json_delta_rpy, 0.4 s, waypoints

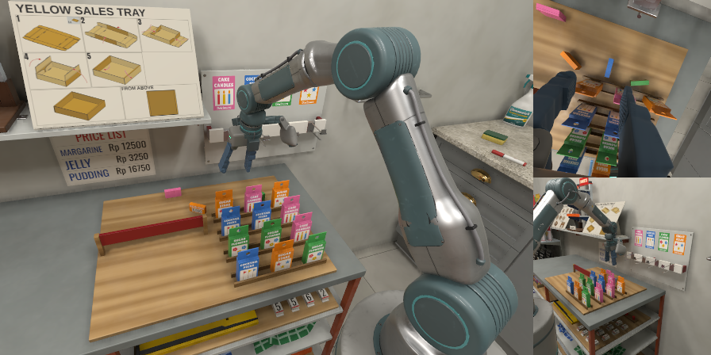R 679 57 984, 16 -1 -99, -16 -99 -2, 68. Base. Camera -40 434 1507, 69 -44 -57, -49 -87 7

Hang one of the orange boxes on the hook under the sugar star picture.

{"arm": {"position": {"x": -6.4, "y": 16.1, "z": -4.8}, "rotation": {"roll": 0.8, "pitch": 3.4, "yaw": -26.1}}}
